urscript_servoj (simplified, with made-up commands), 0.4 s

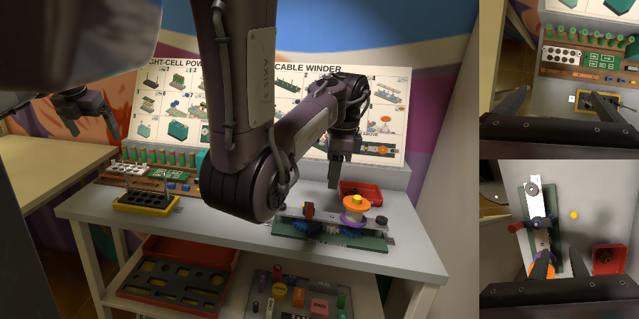R joints -3 1 24 104 13 -101 56, 392 -397 122, 0 0 -100, 100 -5 0, 34. L joints -20 1 -2 127 0 -87 2, 409 218 184, 34 0 -94, 0 -100 0, 110. Torso joints 882. Base. Camera -238 -291 457, 89 16 -43, 19 -98 1
right: servoj([-0.0590, 0.0255, 0.4136, 1.8069, 0.2294, -1.7690, 0.9854])
right: rq_move(177)
left: servoj([-0.3513, 0.0187, -0.0268, 2.2221, 0.0067, -1.5192, 0.0266])
left: rq_move(0)
set_torso([0.882])
set_base([0.000, 0.000, 0.0000])

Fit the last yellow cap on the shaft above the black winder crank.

right: servoj([0.0103, 0.0110, 0.2733, 1.5912, 0.2621, -1.6042, 1.0870])
left: servoj([-0.3545, 0.0189, -0.0268, 2.2251, 0.0067, -1.5183, 0.0266])
set_base([0.000, 0.000, -0.0001])
